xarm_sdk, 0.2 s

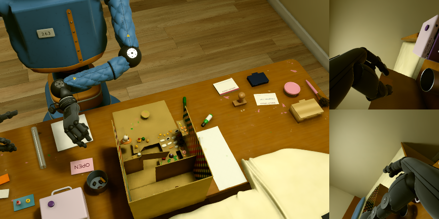R 556 -228 1008, 26 96 14, 97 -25 -6, 96, tips 17 -13 122, 29 106 124, 6 107 125, -18 107 121. L 616 -5 908, 61 47 -64, -79 33 -51, 11, tips 17 -27 124, 25 -66 125, 6 -44 75, -13 -40 67. Camera 1321 21 1977, -56 22 -80, 33 94 2
right.set_servo_cartesian([555.9, -228.4, 1008.2, -24.7, -81.2, -80.1])
right.set_gripper_position(850)
right.move_thumb(16.8, -12.7, 121.9)
right.move_index(29.1, 105.9, 123.5)
right.move_middle(5.6, 107.0, 124.6)
right.move_ring(-18.0, 106.8, 121.1)
left.set_servo_cartesian([616.2, -4.7, 907.9, -141.4, 34.7, -87.9])
left.set_gripper_position(97)
left.move_thumb(16.8, -27.2, 123.7)
left.move_index(25.2, -65.9, 124.6)
left.move_middle(5.6, -43.6, 74.9)
left.move_ring(-13.1, -40.4, 66.6)

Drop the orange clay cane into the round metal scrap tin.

right.set_servo_cartesian([556.0, -228.6, 1008.4, -24.3, -81.3, -80.5])
left.set_servo_cartesian([611.2, -4.3, 909.8, -141.4, 34.8, -87.7])
left.set_gripper_position(101)
left.move_thumb(16.8, -26.9, 123.7)
left.move_index(24.9, -66.0, 124.6)
left.move_middle(5.6, -43.6, 75.0)
left.move_ring(-13.2, -40.5, 66.3)
